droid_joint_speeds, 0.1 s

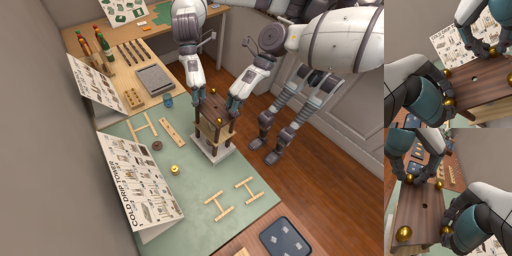R joints 122 46 -91 97 103 -58 -12, 759 -105 332, 0 -1 -100, 48 88 -1, 14, tips 21 41 152, 33 75 154, 8 75 153. L joints 145 31 -115 119 72 -76 100, 672 29 332, 0 1 -100, -98 -20 0, 14, tips 22 -40 152, 34 -76 154, 8 -74 153. Torso joints 469. Base. Camera 1063 317 861, -31 -49 -82, -81 58 -4

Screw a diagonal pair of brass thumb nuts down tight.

[0.39, 0.01, -0.40, 0.40, -1.02, 0.02, 2.10, 1.00, -0.001, -0.010, 0.006, 0.000, 0.000, 0.000, 0.002, 0.010, 0.006, -0.03, 0.37, 0.04, 0.03, 0.06, 0.81, -1.43, 1.00, 0.000, 0.016, 0.010, 0.000, 0.000, 0.000, 0.000, -0.010, 0.010, -0.013, 0.000, 0.000, 0.00]
